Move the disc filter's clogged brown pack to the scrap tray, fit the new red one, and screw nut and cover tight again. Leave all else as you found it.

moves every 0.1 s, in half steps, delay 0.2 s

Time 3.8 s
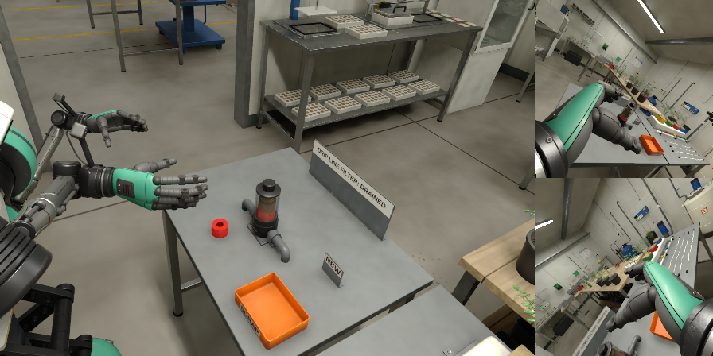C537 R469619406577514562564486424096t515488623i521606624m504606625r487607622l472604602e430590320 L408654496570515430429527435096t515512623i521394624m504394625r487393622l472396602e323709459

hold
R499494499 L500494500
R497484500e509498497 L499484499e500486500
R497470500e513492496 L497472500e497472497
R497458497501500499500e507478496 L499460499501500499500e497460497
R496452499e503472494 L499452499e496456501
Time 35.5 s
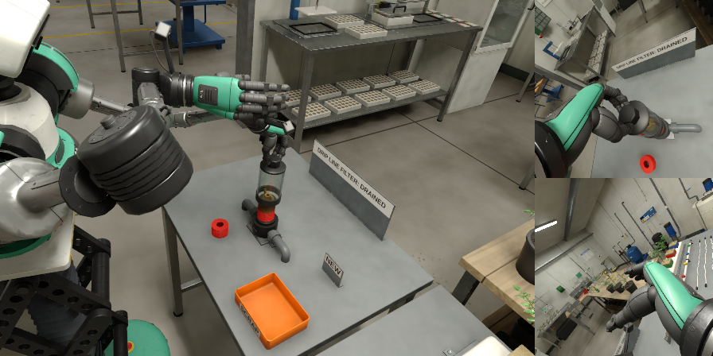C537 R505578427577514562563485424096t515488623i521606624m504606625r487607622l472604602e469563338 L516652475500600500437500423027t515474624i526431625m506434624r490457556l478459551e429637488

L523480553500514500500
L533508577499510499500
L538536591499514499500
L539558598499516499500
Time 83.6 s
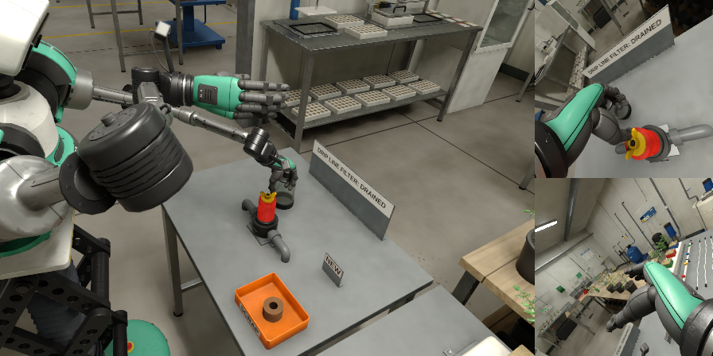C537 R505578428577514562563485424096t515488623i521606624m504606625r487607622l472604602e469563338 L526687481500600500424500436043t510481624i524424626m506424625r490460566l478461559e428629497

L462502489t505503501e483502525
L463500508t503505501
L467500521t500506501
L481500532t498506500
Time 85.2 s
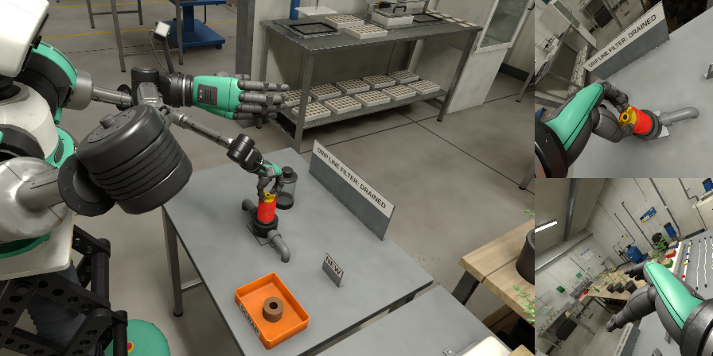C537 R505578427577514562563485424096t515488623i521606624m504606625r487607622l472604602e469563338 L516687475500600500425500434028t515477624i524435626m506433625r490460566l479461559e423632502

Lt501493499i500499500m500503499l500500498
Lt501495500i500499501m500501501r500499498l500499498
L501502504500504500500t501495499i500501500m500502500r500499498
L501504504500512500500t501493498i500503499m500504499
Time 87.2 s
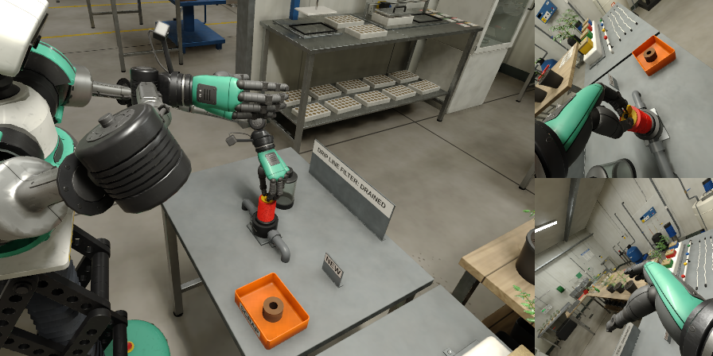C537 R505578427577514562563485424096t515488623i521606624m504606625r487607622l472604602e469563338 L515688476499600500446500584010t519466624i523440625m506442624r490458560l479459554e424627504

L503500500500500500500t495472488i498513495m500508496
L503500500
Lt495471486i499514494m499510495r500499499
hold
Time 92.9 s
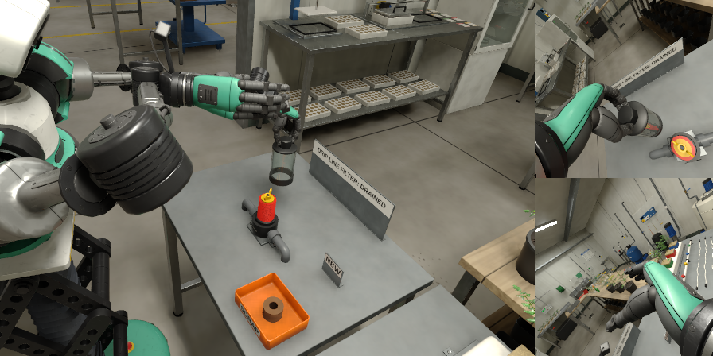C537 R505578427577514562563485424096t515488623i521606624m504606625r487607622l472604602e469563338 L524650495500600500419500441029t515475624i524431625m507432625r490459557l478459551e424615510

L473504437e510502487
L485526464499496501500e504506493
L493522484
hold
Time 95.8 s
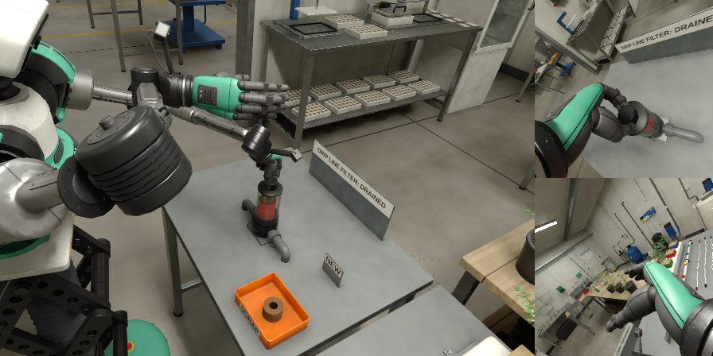C537 R505578427577514562563485424096t515488623i521606624m504606625r487607622l472604602e469563338 L516675475500600501456500410029t517475624i524430625m506432625r490457556l478458551e433626493

L497506500499612499500t501473491i498516496m500512495e439488570
L500506497500612500500t501474492i498515496m500511496
L504504496499606499500t502472491i498513496m501512495
L501504496499598499500t503471490i498514496m500513495e483478522
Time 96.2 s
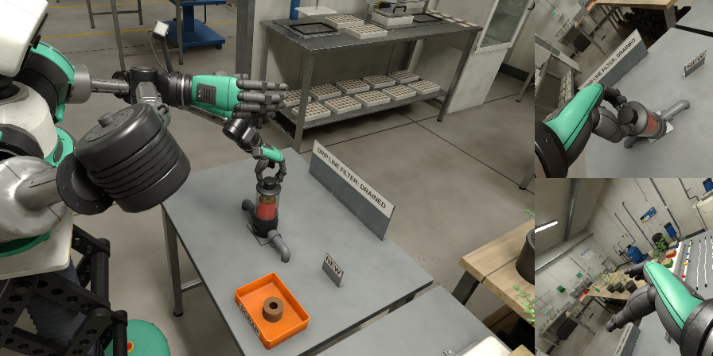C537 R504578428577514562563485424096t515488623i521606624m504606625r487607622l472604602e469563338 L515675476499600500405499470029t515476624i524431625m505433625r490457556l478458551e420624510

L501504496497592497500t504469490i498514496
L501504496497588497500t504467488i498515496m500514494
L501504496499586499500t504466487i498516495
L501504496500590497500m500515494
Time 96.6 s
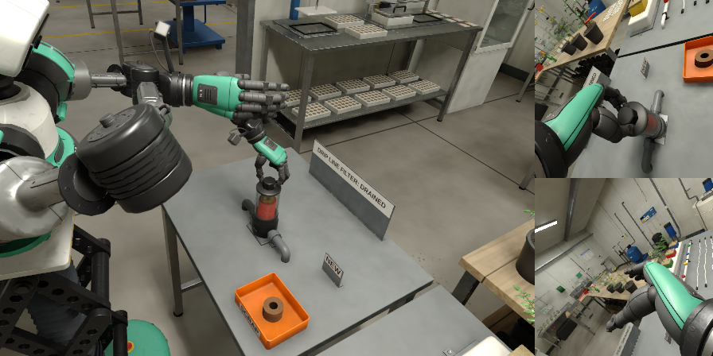C537 R505578427577514562563485424096t515488623i521606624m504606625r487607622l472604602e469563338 L516676476499600500408499540029t515477624i523431625m505433625r490457556l478458551e416620515

L501506496499594499500t503469490i498515496m500513495
L500504494499568499500t501486497i499507499m500506498
Lt499500500i499500500m500499500
L499504496499502499500t499501500i500499500
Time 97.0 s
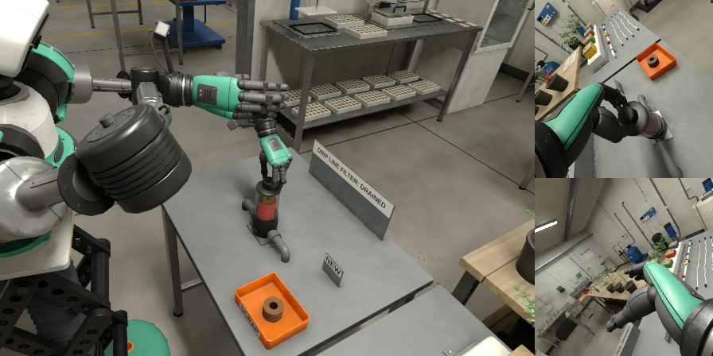C537 R505578427577514562563485424096t515488623i521606624m504606625r487607622l472604602e469563338 L516676476499600501450499587029t516476624i524431625m505434625r490457556l478458551e424621508

L497502497497492500500t499501500i500498500m500498500
L499500499499466501500t500501500i500497500m500497500e475498526
L500500500501432501500t501502500i500496500m500495500
L500498500501414501500t501504500i500495500m500493500r500501502l500502504
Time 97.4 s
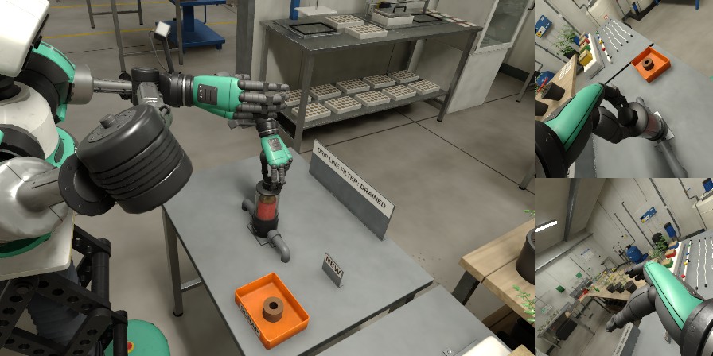C537 R505578427577514562563485424096t515488623i521606624m504606625r487607622l472604602e469563338 L516676475500600500450500586035t515480624i523430625m505432625r490457556l478458551e425622506

L497498497500412500500m501494500r500502506l500501503
L499498499500414500500t500502500r500500505l501502506
L500498500500412500500t500499500r500501503l501501504
L501498501500410500500r500500502l500500503
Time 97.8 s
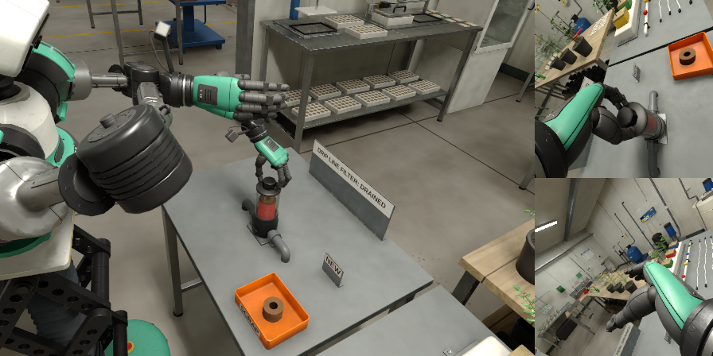C537 R505578427577514562563485424096t515488623i521606624m504606625r487607622l472604602e469563338 L516676475499600501409499542044t515484624i523424625m506425625r490459560l478460554e417620514

L501498499500406500500r500500502l500500502
L500500500499398501500r500500502
L500498500500392500500r500500502
L500498500501390501500r500500502l501500501
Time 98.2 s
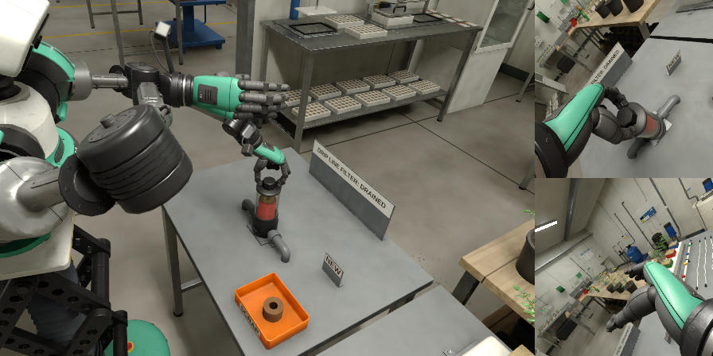C537 R505578427577514562563485424096t515488623i521606624m504606625r487607622l472604602e469563338 L516676475500600500403500476044t515483624i523424625m506424625r490459563l478461558e417620514

L500500500501390504500r500500502
L499502499501392504500r500501501
L497500497500418503500t499494500i500505500m500505500r500501501
L496502499500462503500t499489500i500511500m500511500
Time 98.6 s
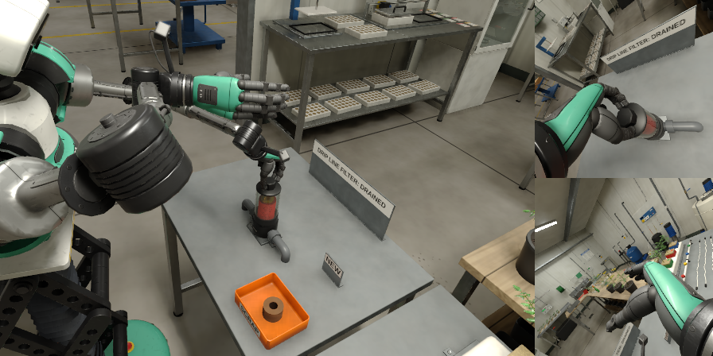C537 R505578427577514562563485424096t515488623i521606624m504606625r487607622l472604602e469563338 L516675476501600499450500413044t516483624i523424625m506424625r490459565l479461559e428624501

L497502500500494503500t500494499i500502500m500502500
L497502500501506501500t502483496i499506499m500507498r500500498l500500498
L497502500500530500500t503469489i499512496m499513494r500500497e490494527
L500502503500568500500t504461484i498519494m499519492l501500497
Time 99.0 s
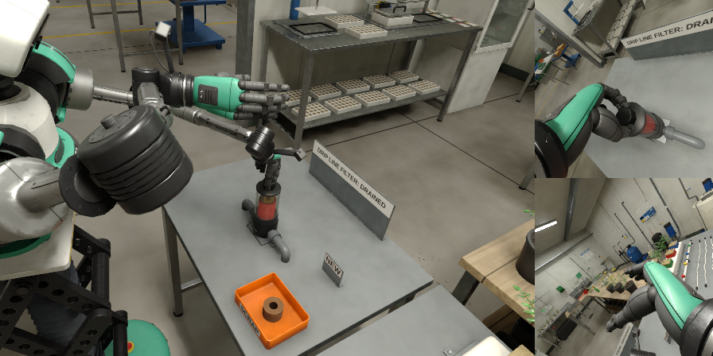C537 R505578427577514562563485424096t515488623i521606624m504606625r487607622l472604602e469563338 L516675475500600500473500404035t515478625i524429626m506427626r490460566l479461559e434625491

L500500503500596500500t503462484m499519493r500500497
L500500503499608499500t503460482i498520493m500521492r500500497l501499498e441488580
L503500503499610499500i498521493l500500498
L503500503500610497500r500500497l500500498
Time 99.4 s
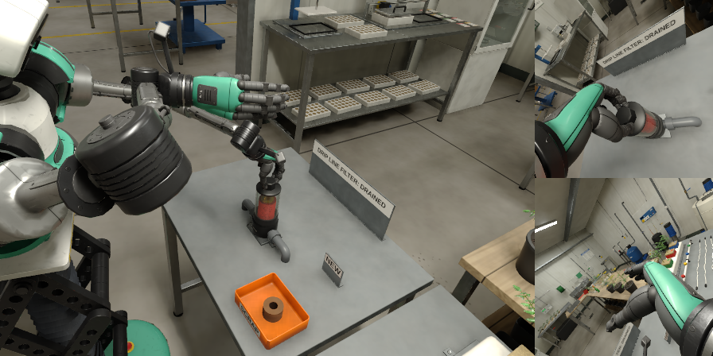C537 R505578427577514562563485424096t515488623i521606624m504606625r487607622l472604602e469563338 L516676475499600500428499430031t516475624i523430625m505429624r490460562l479461556e427624502

L503500503500604497500t503459482i498520494m500519493l500500498
L504500501500594497500e478478526
L504500501499588499500r500499498l500499498
L504500501497586497500t503460483i497518494r500499498
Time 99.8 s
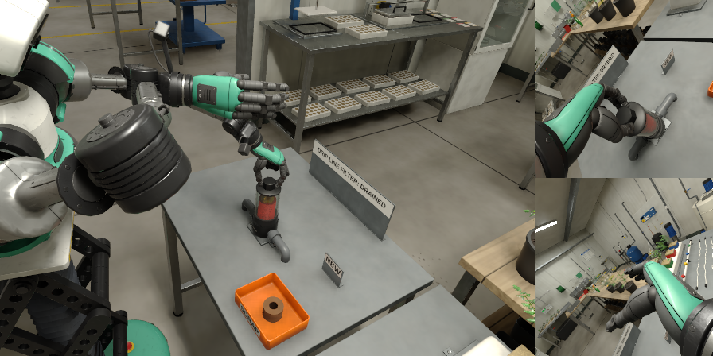C537 R505578427577514562563485424096t515488623i521606624m504606625r487607622l472604602e469563338 L515676475499600500400499501031t516476624i524431625m506429624r490460559l479460554e417621514

L506500500497586497500t502462484m499518493
L506502500499588496500t501464486i497516495m499517494r500499499l500499499
L506502500499592496500t501465486m499516494
L506502500497584497500t500476493i498511497m500511497
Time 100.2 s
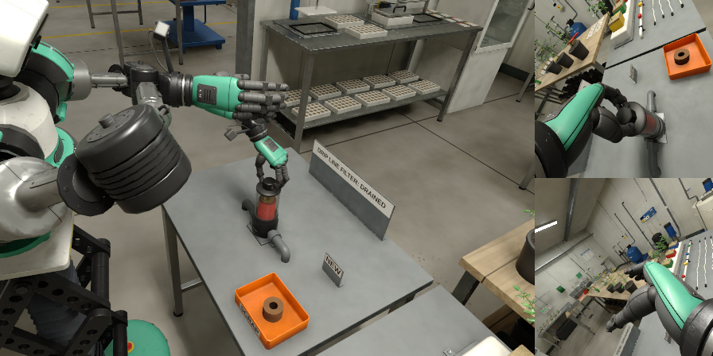C537 R505578427577514562563485424096t515488623i521606624m504606625r487607622l472604602e469563338 L515676476499600501420499560031t516476624i524431625m506430625r490459557l479459552e417620514

L506502497499548499500t500494499i500503499m500503499l500501500
L506500497499512499500t500501500i501500500m500499500r500501500
L504500499499496499500t499501500i500499500m500498500
L503500500499482499500t498500500i500498500m500497500e490494515
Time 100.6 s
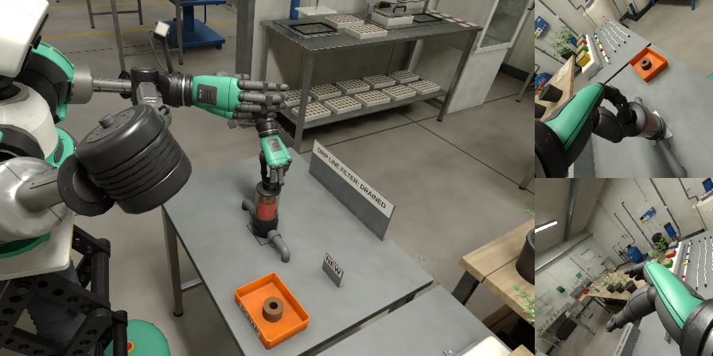C537 R505578427577514562563485424096t515488623i521606624m504606625r487607622l472604602e469563338 L515676476500600501455499589033t518478624i524431625m506430625r490459557l478459551e425621506

L501498499500450500500t499501500i500497500m500497500
L501498499500422503500t499506499i500493500m500494500r500500502l501500502
L499498499499412501500t499505499i500495500m500496500r500500504l500500503
L499498499500414500500i499497500m500499500r500501504l500501503
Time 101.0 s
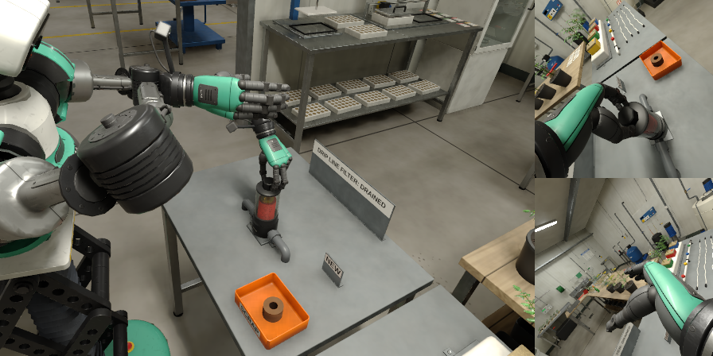C537 R505578427577514562563485424096t515488623i521606624m504606625r487607622l472604602e469563338 L516676476500600501433499575039t516481625i524428625m506426625r491460557l478460552e422620510

L499498499500416500500t499499500r500500506l500501505e483498514
L501498499500412500500
L503500500500408500500l501500504
L501498501500402500500r499500502
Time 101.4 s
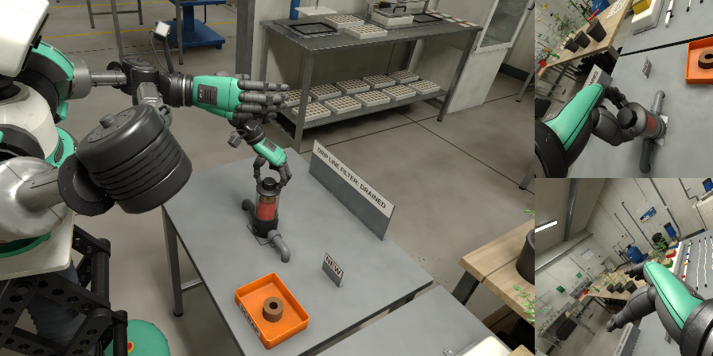C537 R505578427577514562563485424096t515488623i521606624m504606625r487607622l472604602e469563338 L516676475499600500402499521046t515485624i524424625m506424625r491460563l478461557e416618516

L500498500499396501500
L500500500500392503500r500500501e555510444
L500500500501390504500
L500500500503390503500
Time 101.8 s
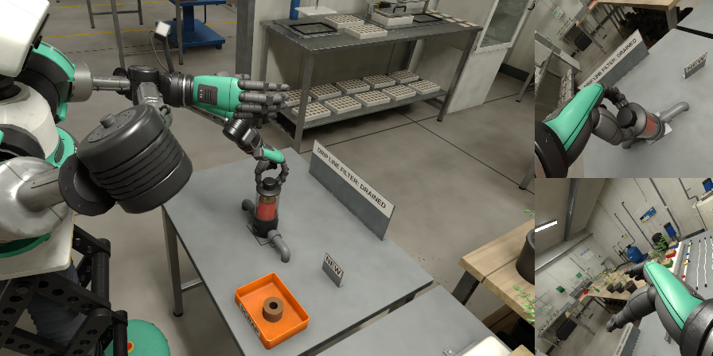C537 R505578427577514562563485424096t515488623i521606624m504606625r487607622l472604602e469563338 L516676475500600499413499450045t515483624i524424625m506424625r490460566l479461559e420621511

L499500499501396504500t500498500i500501500m500501500
L496502499500434503500t500493500i500507500m500507500
L496502499500478503500t500489500i500511500m500511500
L496502501501502501500t500498500i500501500m501500500
